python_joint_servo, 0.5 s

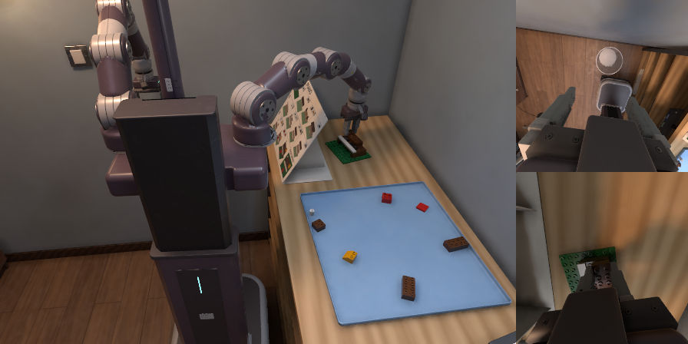R joints 48 72 15 43 8 48 -72, 442 -584 62, 10 4 -99, 31 -95 0, 31. L joints 5 31 19 92 0 37 -5, 476 227 196, 0 0 -100, 0 -100 0, 94. Torso joints 803. Base. Camera -866 -194 886, 79 0 -62, -2 -100 -4
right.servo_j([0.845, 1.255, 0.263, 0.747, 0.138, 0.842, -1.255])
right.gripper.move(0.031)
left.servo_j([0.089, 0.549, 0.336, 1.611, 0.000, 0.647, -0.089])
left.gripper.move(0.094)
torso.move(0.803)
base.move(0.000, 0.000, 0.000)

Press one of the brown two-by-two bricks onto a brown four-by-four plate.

right.servo_j([0.848, 1.210, 0.287, 0.786, 0.139, 0.822, -1.252])
right.gripper.move(0.000)
left.servo_j([0.090, 0.544, 0.336, 1.616, 0.000, 0.646, -0.090])
torso.move(0.802)
